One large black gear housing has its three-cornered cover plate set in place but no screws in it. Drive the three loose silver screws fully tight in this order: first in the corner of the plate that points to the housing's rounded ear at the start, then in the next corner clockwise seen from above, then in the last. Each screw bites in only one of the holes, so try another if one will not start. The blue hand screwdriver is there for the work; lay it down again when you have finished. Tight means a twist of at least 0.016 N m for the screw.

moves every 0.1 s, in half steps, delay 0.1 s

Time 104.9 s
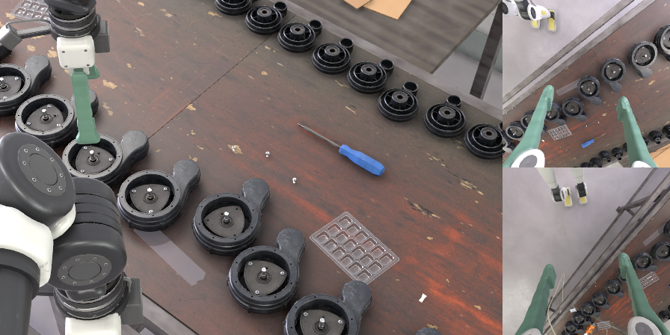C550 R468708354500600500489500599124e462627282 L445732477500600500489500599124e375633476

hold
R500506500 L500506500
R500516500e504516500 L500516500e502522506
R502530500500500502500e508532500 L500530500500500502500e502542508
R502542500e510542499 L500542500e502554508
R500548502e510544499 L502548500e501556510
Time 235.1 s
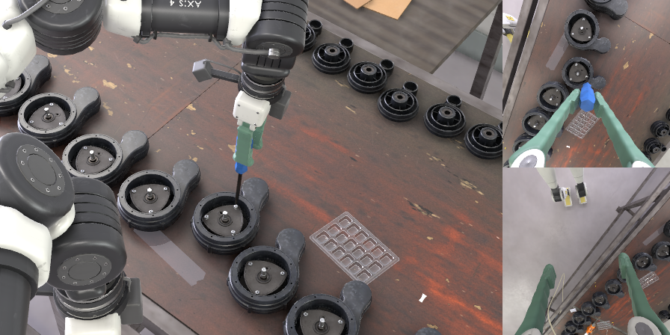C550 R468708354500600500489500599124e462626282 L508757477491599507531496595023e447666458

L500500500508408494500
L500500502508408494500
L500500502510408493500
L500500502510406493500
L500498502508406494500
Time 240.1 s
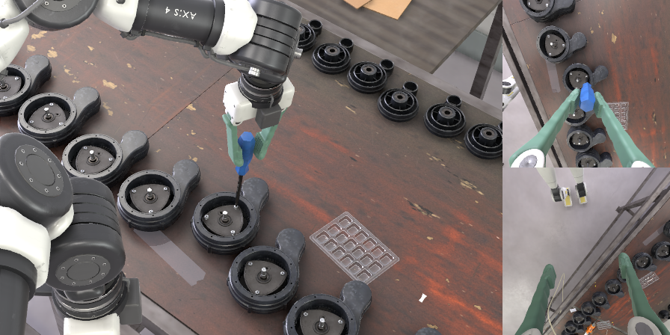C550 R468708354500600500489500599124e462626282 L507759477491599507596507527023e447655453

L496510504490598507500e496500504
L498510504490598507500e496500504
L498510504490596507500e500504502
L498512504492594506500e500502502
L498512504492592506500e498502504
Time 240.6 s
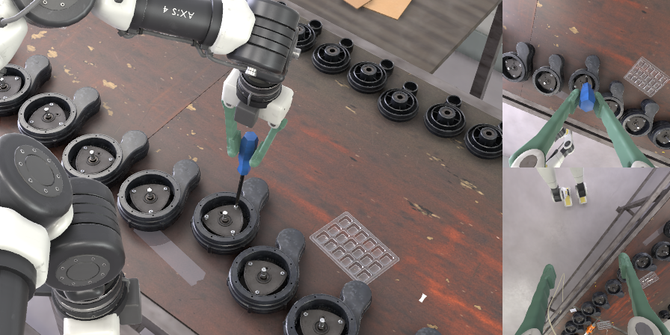C550 R468708354500600500489500599124e462626282 L507759477491599507585512448023e446655453

L498512504490592507500e498504504
L498510504490592507500e500508504
L498512504490592509500e500508504
L498512504490594509500e502508502
L498512504490594507500e500504502
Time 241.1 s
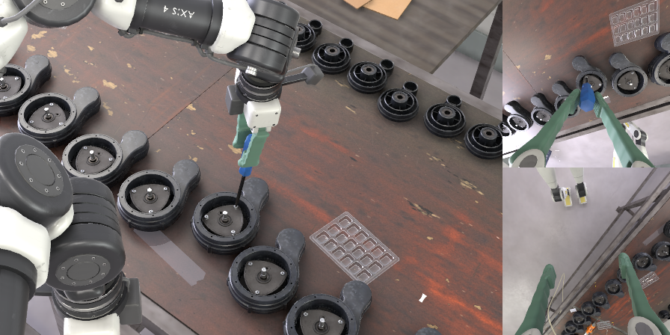C550 R468708354500600500489500599124e462626282 L507759477491599507514509401023e446655454

L498512504490592507500e500508504
L500512504492592506500e502508502
L500512504492592508500e502510502
L500512504492594508500e502510502
L500512504490594507500e500508504
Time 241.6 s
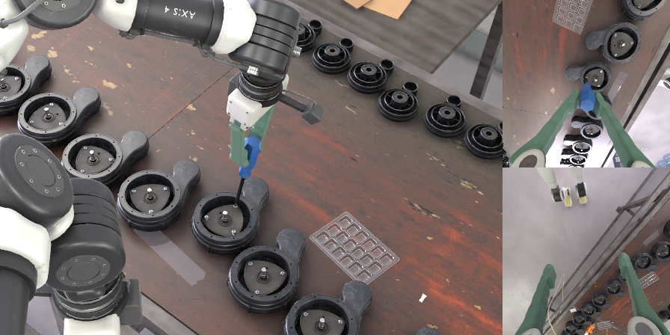C550 R468708354500600500489500599124e462626282 L507759478491599507433499426023e446655454

L500512504490592507500e500508504
L500510504492590506500e500508504
L500504504494566504500e500504502
L500494504
L500490502504474498500
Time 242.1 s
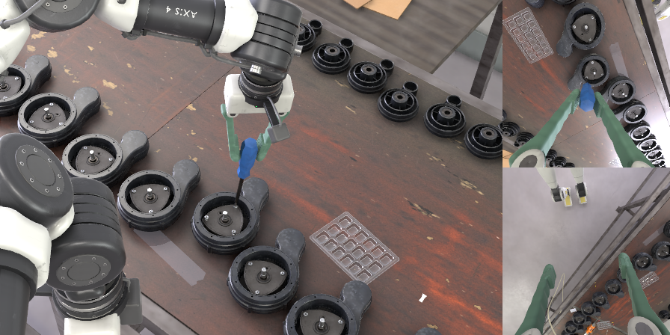C550 R468708354500600500489500599124e462626282 L508759478491599507401491489023e447656454

L500492500508426496500e498512508
L496498498510402493500e501524510
L496500500510398493500
L498500500510400493500
L498500500510400493500
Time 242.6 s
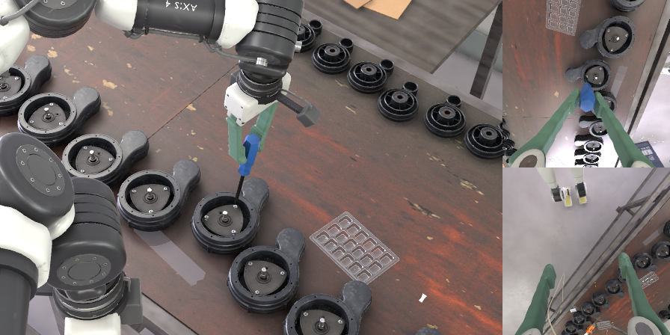C550 R468708354500600500489500599124e462626282 L507757478491599507435500424023e446659456

L498500498510400493500e499520510
L498500498510402493500
L500500498510404493500
L500500498510404493500
L500500498510406493500
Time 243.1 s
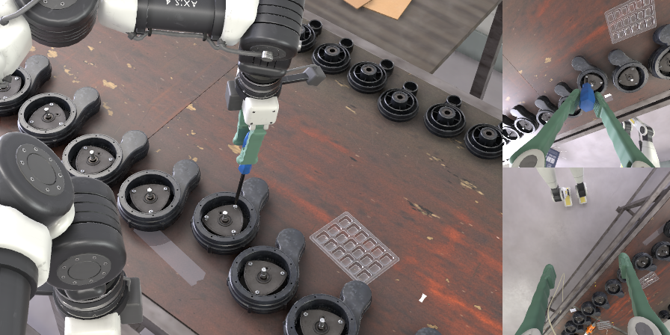C550 R468708354500600500489500599124e462626282 L507757478491599508524510403023e446663458

L500500498508408494500
L500500498508408494500
L500500498510408493500
L502500498510408493500
L502500498510408493500
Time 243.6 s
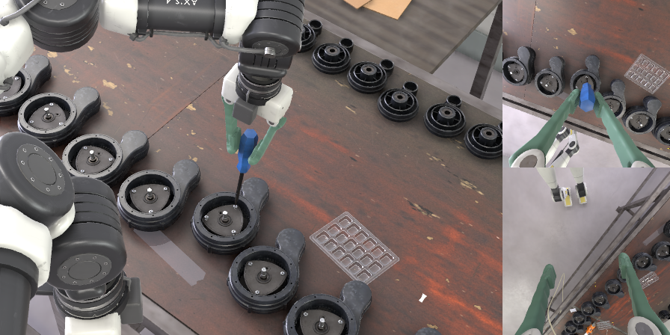C550 R468708354500600500489500599124e462626282 L507757477491599507594511467023e446666459

L502500498510408493500
L502500498508406494500
L502500500508406494500
L502500500510408493500
L500500500510408493500
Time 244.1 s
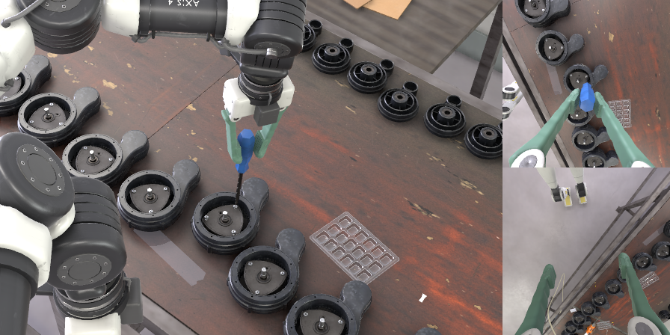C550 R468708354500600500489500599124e462626282 L508758477491599507585504553023e446666458

L500500500510408493500
L502498502508408494500
L502500502508408494500
L500500502510408493500
L500500502510408493500
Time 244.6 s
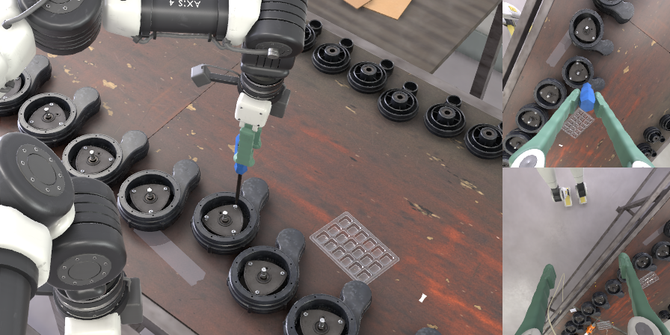C550 R468708354500600500489500599124e462626282 L508758477491599508513494599023e447666458

L500498502508406494500
L500500500508406494500
L500500502510408493500
L500500502510408493500
L500500502508408494500
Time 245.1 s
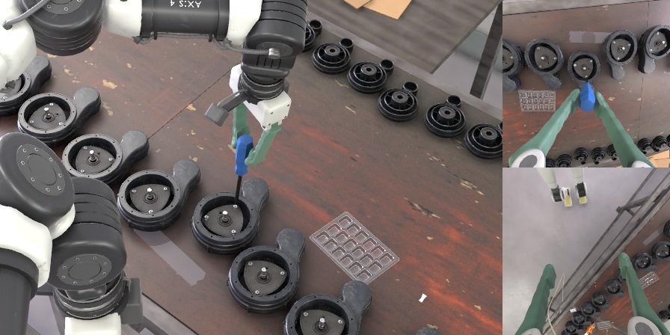C550 R468708354500600500489500599124e462626282 L508758478491599508437488577023e447666458

L500500502508414494500
L498500500506446496500
hold
L500498500500498500500
hold
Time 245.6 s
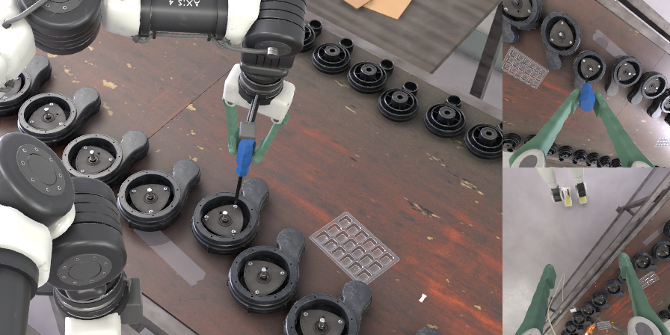C550 R468708354500600500489500599124e462626282 L508758478491599507408489536023e446666458

hold
L500502500e500494498
L500504498e500492498
L500506498e500492500
L500508500e500496500
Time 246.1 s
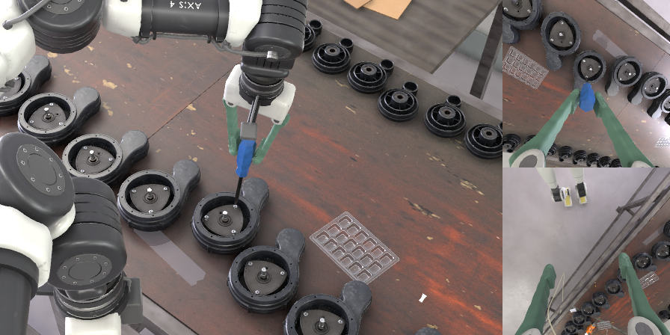C550 R468708354500600500489500599124e462626282 L508758478491599507408488536023e447665457

L500508500
hold
hold
hold
L498502502
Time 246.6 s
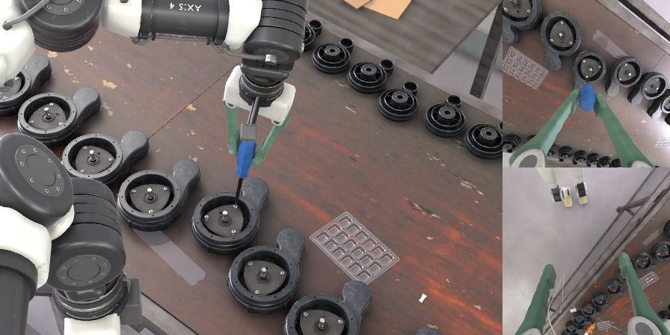C550 R468708354500600500489500599124e462626282 L508758478491599507408488536023e447664457

L498498502
hold
L500498500
hold
hold
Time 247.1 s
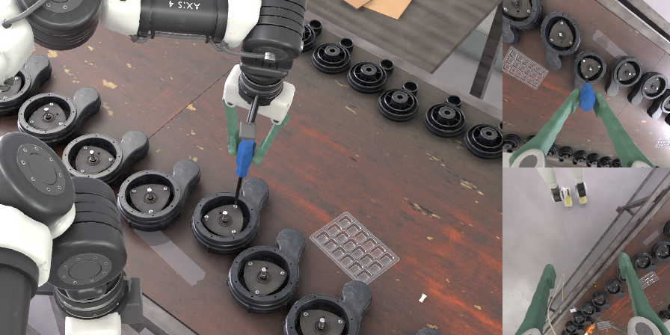C550 R468708355500600500489500599124e462626282 L508758478491599507408489537023e446664457

Le500492498
hold
L500498498e500490494
Le500486494
L502502498
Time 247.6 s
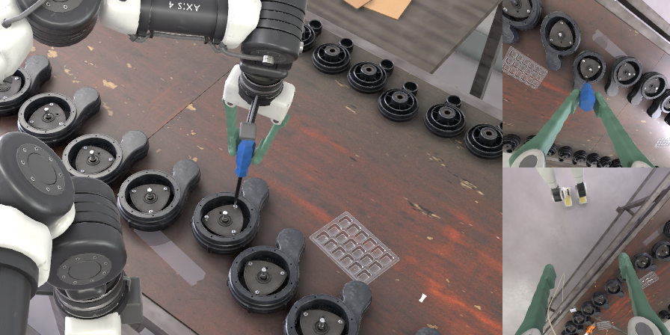C550 R468708355500600500489500599124e462626282 L508758478491599507408489536023e446662456

L500508500
L500506500
hold
hold
hold
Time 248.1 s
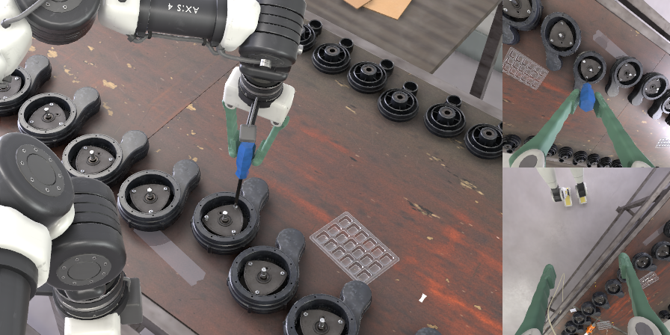C550 R468708354500600500489500599124e462626282 L508759477491599507408489536023e446662457

L500506502500510502500
L500510502498524502500
L500510500494556504500
L498510500492588506500
L498510500490604507500
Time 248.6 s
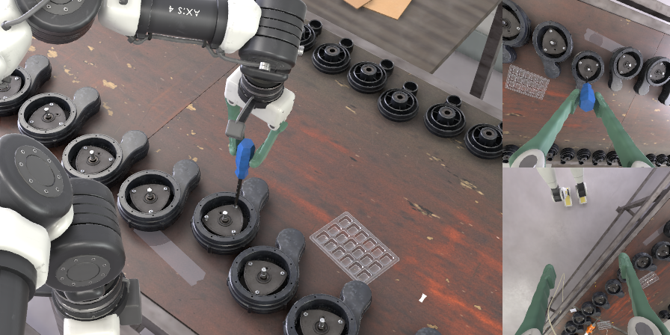C550 R468708354500600500489500599124e462626282 L508759477491599508430488570023e447660455

L498510502490606507500
L498510502490602509500
L498510502490600509500
L498510502490598507500e498496500
L496510502492596506500e498504504
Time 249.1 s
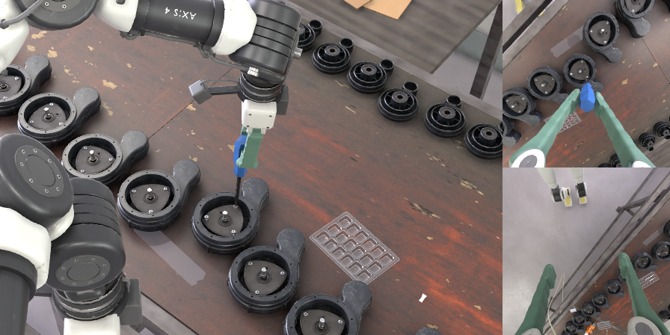C550 R468708354500600500489500599124e462626282 L507759477491599507509494599023e447655453

L496510502492596506500e498502504
L498510502490598507500e498498502
L498510504490598507500e500500500
L498510502492596506500e500504502
L498510504492596506500e498504504
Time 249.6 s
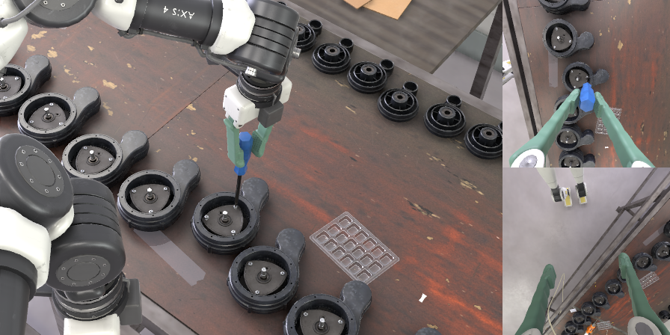C550 R468708354500600500489500599124e462626282 L507759477491599507584504553023e446655453

L498510504490596507500e498504504
L498510504490596507500e498504504
L498510504492594506500e498502504
L498510504492592506500e498504504
L500510504490592507500e500508504
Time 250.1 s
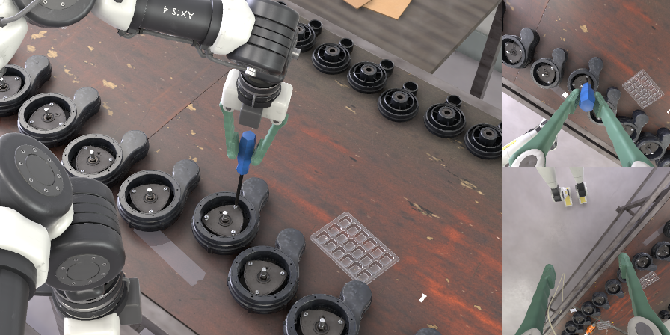C550 R468708354500600500489500599124e462626282 L507759477491599508591512459023e446655454

L498510504490594507500e500508504
L500510504490594507500e500504502
L500510502490594507500e500504502
L500510502492592506500e500504502
L500512502492592506500e500508504
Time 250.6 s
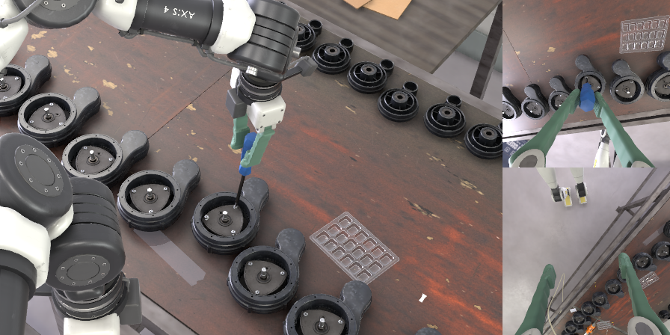C550 R468708354500600500489500599124e462626282 L507759478491599508525510404023e446655453

L500510504490594507500e500508504
L500510504490594507500e500508504
L498512502490592507500e500504502
L498512502492592506500e502504500
L498510502492592508500e502508502
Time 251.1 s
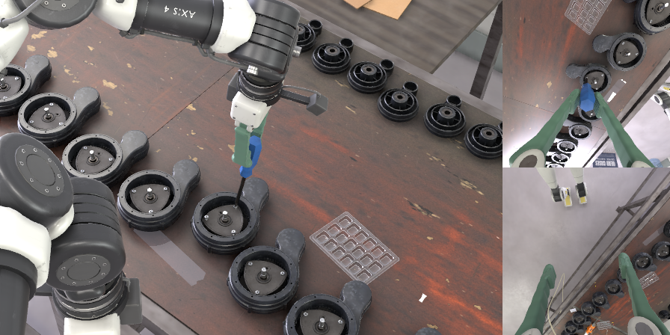C550 R468708354500600500489500599124e462626282 L507759478491599507449502414023e446655454

L500510502492592508500e504510500
L500510502490594507500e500504502
L500510502490594507500e500508504
L500506502494572504500e500504502
L500496502498534502500
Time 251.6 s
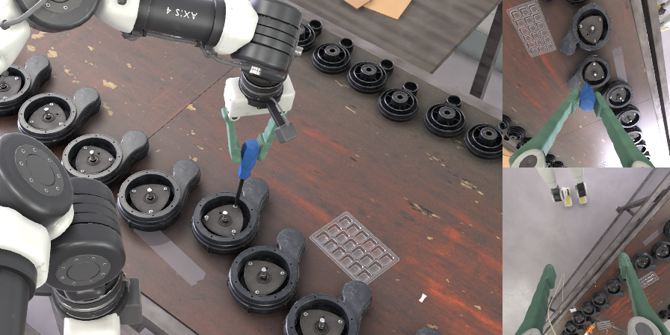C550 R468708354500600500489500599124e462626282 L508759477491599507402492482023e447656454

L500490502502486500500
L498492502506436496500e498512508
L498498500510404493500e499526514
L498500502510396493500
L498500500510396493500
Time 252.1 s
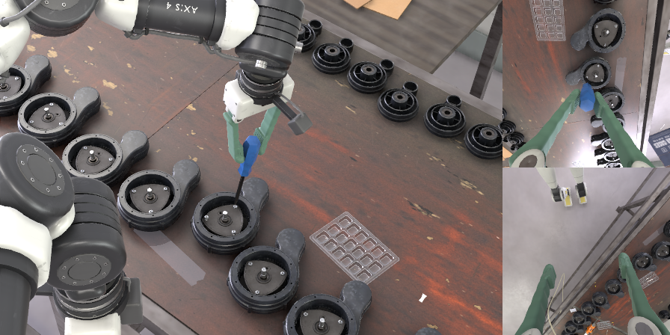C550 R468708354500600500489500599124e462626282 L507758478490599507426498433023e446660456

L498498500510398493500
L498500500510400493500
L498500500510400493500e499520512
L498500500510400493500
L498500500510400493500
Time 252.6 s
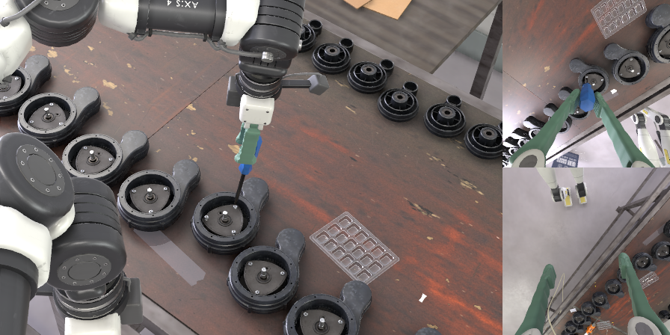C550 R468708354500600500489500599124e462626282 L507757478491599507504507400023e446663458

L500500500510404493500
L500500498510408493500
L498500498510408493500
L498500498508408494500
L500500498508408494500
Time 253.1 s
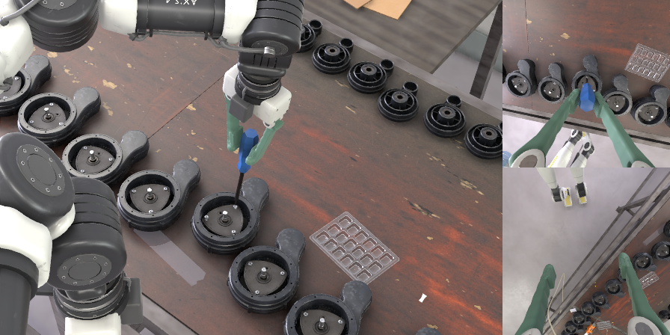C550 R468708354500600500489500599124e462626282 L507758478491599507586512450023e445666459

L502500498510408495500
L502498498510408495500
L500498498510408493500
L500500498510408493500
L500500500508406494500
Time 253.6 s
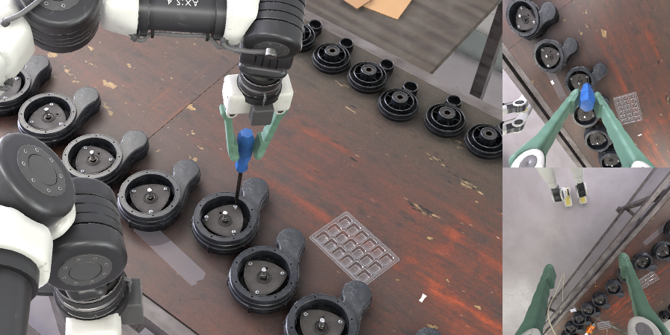C550 R469708354500600500489500599124e462626282 L507758477490599507596507527023e446666459

L502500500508406494500
L502500500510408493500
L502500498510408493500
L500500500510408493500
L500500500508408494500
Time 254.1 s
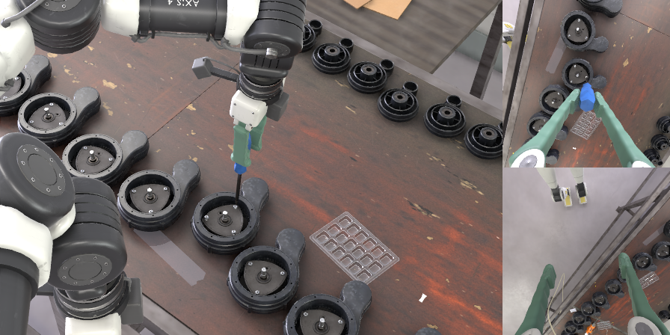C550 R468708354500600500489500599124e462626282 L507758477491599507531496595023e446666458

L502500500508408494500
L502500502510408495500
L500500502510408495500
L500500500510408493500
L500500500508408494500
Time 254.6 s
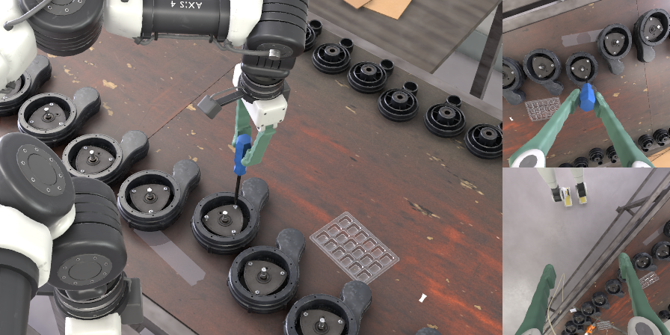C550 R469708354500600500489500599124e462626282 L508758477490599507453489588023e447666457

L500498502508406494500
L500498502508414494500
L500500500506448496500
L500500500502482498500
hold
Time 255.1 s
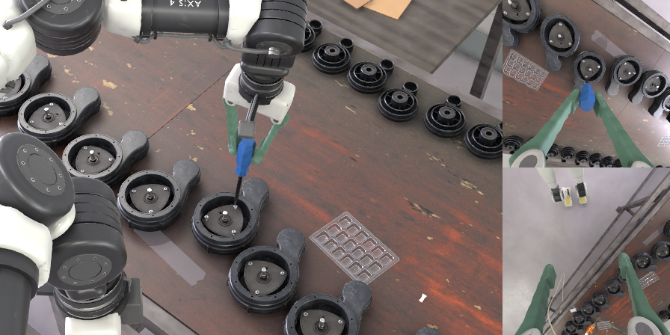C550 R468708354500600500489500599124e462626282 L508758478491599507408489538023e447666458

hold
L500502500e504492494
Re500500500 L500504498e504492494
L502508498500500500500e500494496
L496516500e502504502
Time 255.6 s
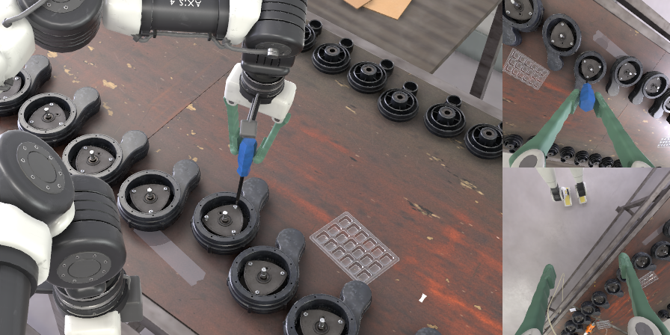C550 R468709354500600500489500599124e462625282 L508759477490599507408488538024e447665457

hold
hold
hold
hold
L500506500500510500500
L500510500498526500500e494486498
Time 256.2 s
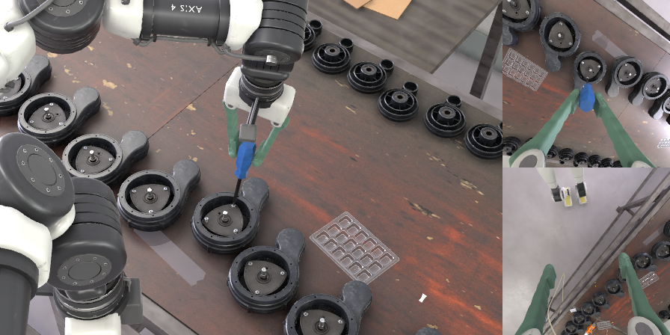C550 R468708354500600500489500599124e462626282 L508759477490599507408488538023e447665457

L498510500494558502500
L496510500492590506500
L496510504490604507500
L498510508490604507500
L501510510490596507500
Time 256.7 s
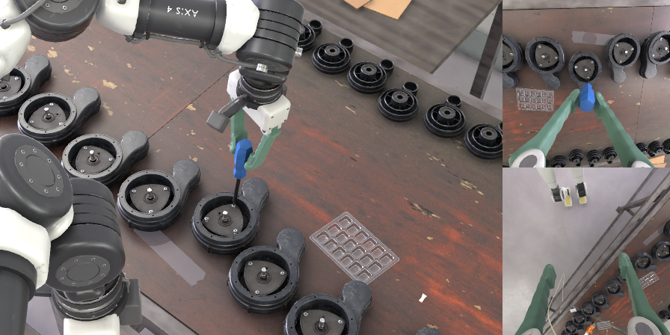C550 R468708354500600500489500599124e462626282 L507759477491599507448489585023e446660456

L502510508492586506500
L502510506494582506500e506500494
L500510504494586506500e500500500
L498510502492594506500e496494502
L496510500492600506500e494494504
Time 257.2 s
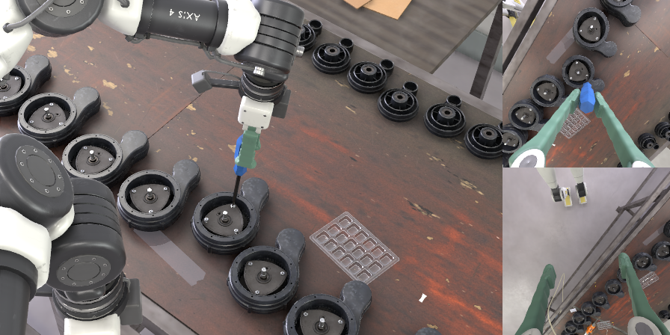C550 R468708354500600500489500599124e462626282 L508760478490599506529497596023e448658453

L496510500490600507500e494498506
L496508502490600507500e494498506
L496508502490600507500e494494504
L496508502492598506500e494496504
L496508502492598504500e494498506
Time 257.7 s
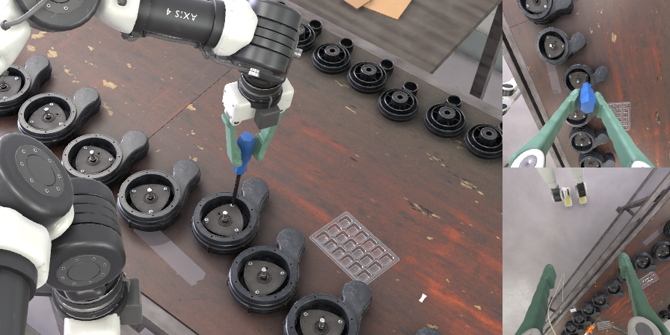C550 R468708354500600500489500599124e462626282 L507760477490599506594508533023e447656453

L496508502490596505500e494494504
L498508504490596507500e496496502
L496508504492596506500e498500502
L496508504492596506500e496500504
L496508506490596507500e498500502
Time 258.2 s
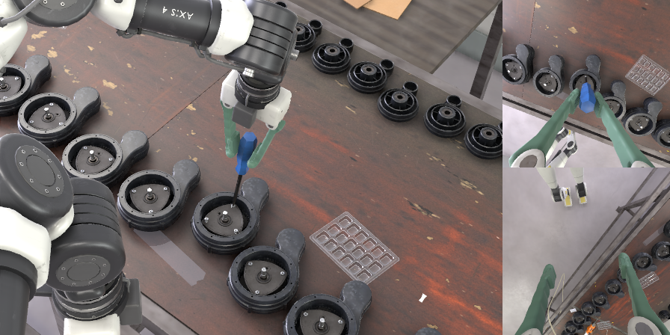C550 R468708354500600500489500599124e462626282 L506759477490599507583512445023e446654454

L496508506490594507500e498500502
L496508506492594506500e500502502
L498508506492596506500e498504504
L498508506492594506500e502504500
L498508506492592506500e502504500
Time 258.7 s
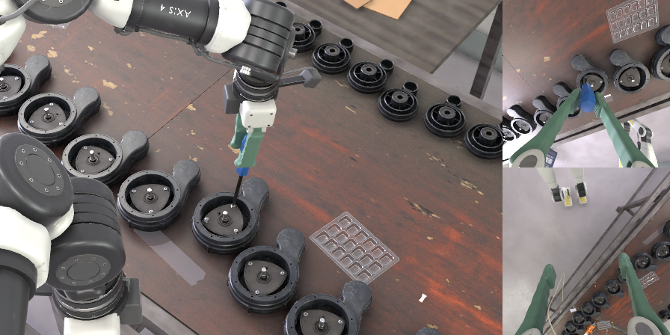C550 R468708354500600500489500599124e462626282 L506759478491599507507507401023e445654454

L498508506492592506500e504506500
L500508506492592506500e504508500
L500508506492592506500e504508500
L500508506492592506500e502508502
L500508506492592506500e502508502
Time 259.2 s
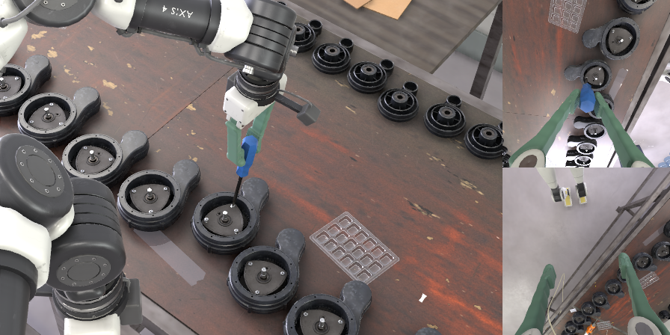C550 R468708354500600500489500599124e462626282 L506760479490599506423496437023e446655454

L502508504492590506500e502510502
L502500504496560504500e498502502
L500490502
L500488500504468498500
L498492498508422494500
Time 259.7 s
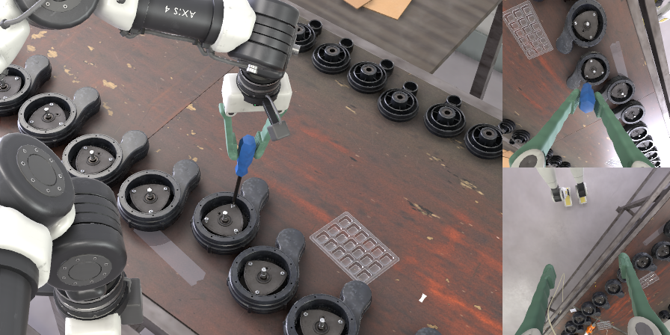C550 R469708354500600500489500599124e462626282 L507759479490599507402491484023e446655454

L496498498510402493500e495520516
L496500498510398493500
L498502498510398493500
L498500498510400493500
L498498496510400493500e499522510
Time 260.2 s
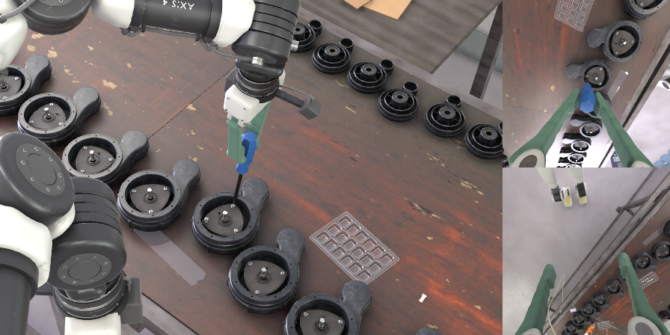C550 R468708355500600500489500599124e462626282 L506758479490599507449501414023e445659457

L500498496510400493500
L500502498510400493500
L502500498510402493500
L502502496510406493500
L502500496510408493500
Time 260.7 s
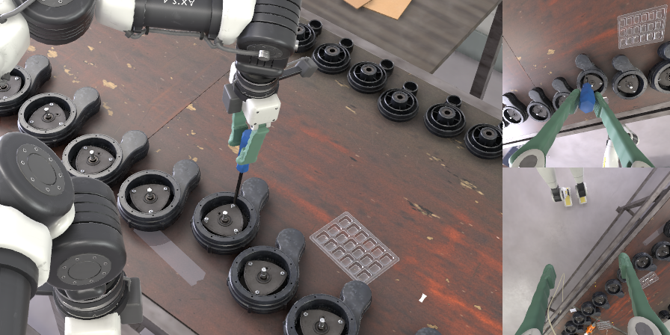C550 R468708355500600500489500599124e462626282 L506758478490599507541510410023e445664459

L502500498508408494500
L502500498508408494500
L502500500510408495500
L504500500510408495500
L504500498510408493500
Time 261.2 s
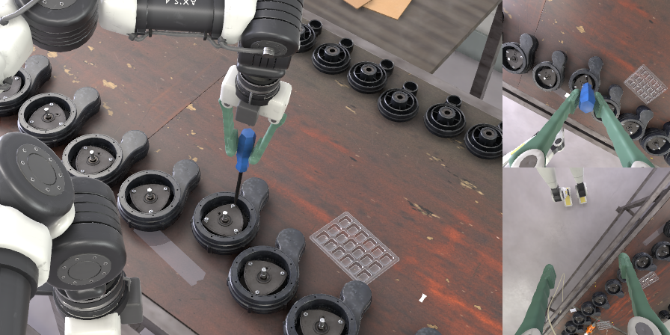C550 R468708355500600500489500599124e462626282 L507758478490599507596511476023e446666459

L502500500510408493500
L502500502510406493500
L502500502510406493500
L502500502510406493500
L502500502510404493500
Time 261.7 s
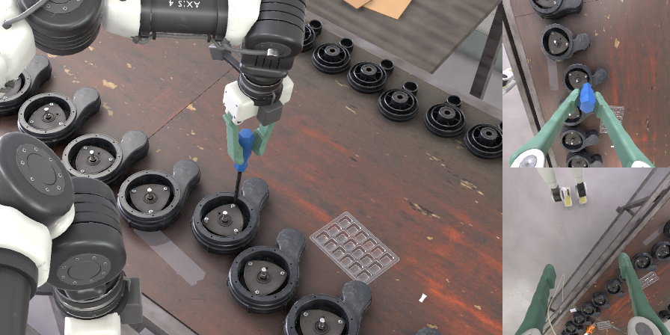C550 R468708354500600500489500599124e462626282 L507758478490599507579503561023e446666458

L502500502508406494500
L500500504508408494500
L498500504510408493500
L500498502510406493500
L500498502508406494500
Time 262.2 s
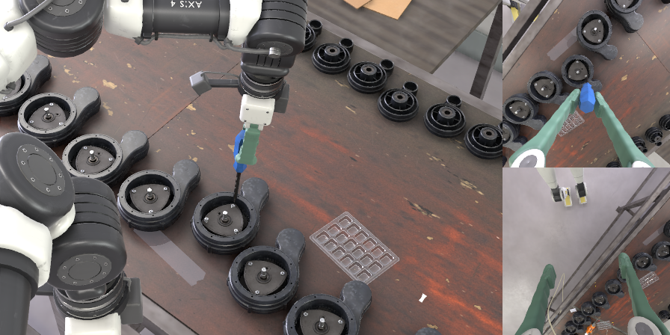C550 R468708354500600500489500599124e462626282 L508758479490599507502493600023e447667458

L498500502508408494500
L498500502510408495500
L498498502510408495500
L498498502510408493500
L498500502508422494500
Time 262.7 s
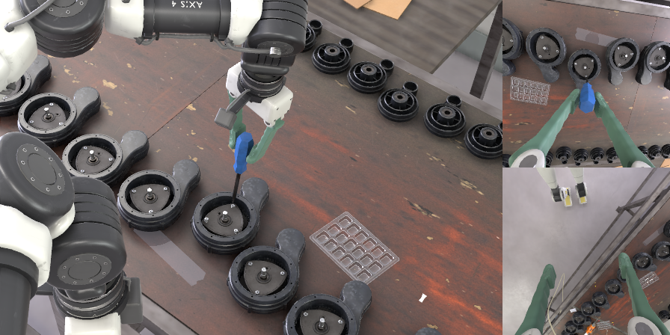C550 R468708354500600500489500599124e462626282 L507758479490599507418488556023e447667458

L498500500504458496500
hold
hold
Le502492496
Re500500500 L500502500
